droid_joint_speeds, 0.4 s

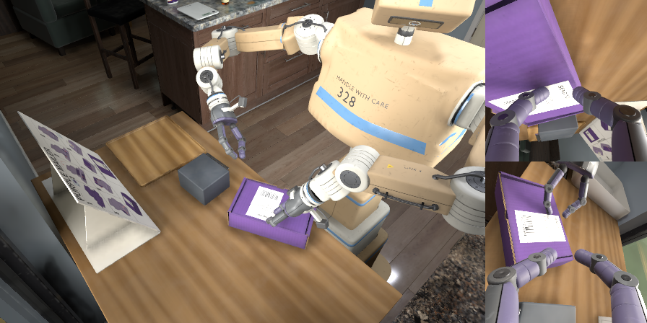R joints 59 61 -53 111 -49 17 116, 418 -167 178, 24 83 -50, 82 10 57, 20, tips 0 -19 146, 0 17 147. L joints 93 18 -98 97 -51 -7 -1, 440 9 89, 24 -48 -85, 96 25 13, 27, tips 0 15 146, 0 -28 150. Torso joints 552. Base. Camera 851 359 830, -46 -54 -71, -76 65 1

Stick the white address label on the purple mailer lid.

[0.00, 0.00, 0.00, 0.01, 0.00, -0.01, 0.01, 0.84, 0.000, 0.000, 0.000, 0.000, 0.000, 0.000, 0.00, -0.01, -0.01, -0.21, 0.03, 0.13, -0.16, 0.90, 0.000, 0.000, 0.000, 0.000, 0.026, -0.010, 0.000, 0.000, 0.000, 0.000]
